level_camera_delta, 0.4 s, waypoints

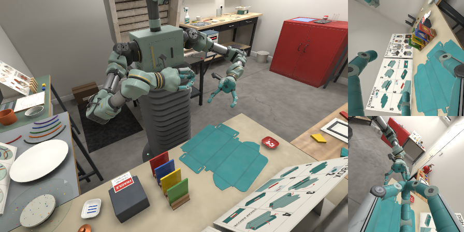R 50 316 640, 79 25 56, 60 -13 -79, 0, tips 0 -8 146, 7 3 146, -7 3 146. L 199 461 698, -51 15 -85, -67 55 50, 120, tips 0 68 147, 59 -34 147, -59 -34 147. Base. Camera 1549, -4 63 78, 100 7 0

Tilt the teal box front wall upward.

R500500500t500504499i496497497m505496498 L559535532560487504499t500500500i499500500m501500500 B500500500
